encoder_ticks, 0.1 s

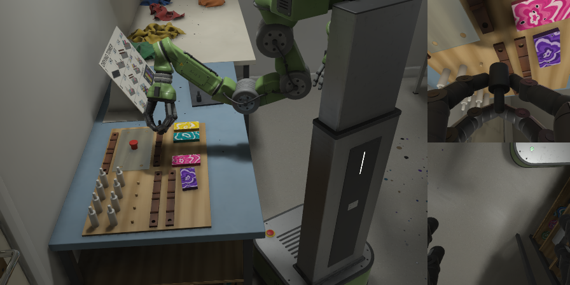R joints 24 -39 62 95 106 163 -7, 337 -310 22, 0 0 -100, 0 100 0, 126, tips 18 -74 147, 18 74 147, -18 74 147, -18 -74 147. L joints 55 -25 81 72 72 160 80, 185 576 163, -39 37 -84, -69 -72 0, 16, tips 18 16 146, 18 -16 146, -18 -6 143, -18 6 143. Torso joints 669. Base. Camera -884 898 887, 73 -36 -58, -47 -88 -5
2319,1608,2750,3126,3258,3906,1964,126,18,-74,147,18,74,147,-18,74,147,-18,-74,147,2670,1759,2967,2872,2871,3872,2962,16,18,16,146,18,-16,146,-18,-6,143,-18,6,143,669,0,0,2048

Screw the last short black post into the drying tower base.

2319,1608,2751,3126,3259,3906,1963,126,18,-74,147,18,74,147,-18,74,147,-18,-74,147,2564,1760,2969,2886,2887,3868,2933,1,18,6,142,18,-1,141,-18,-1,141,-18,0,140,669,0,0,2048
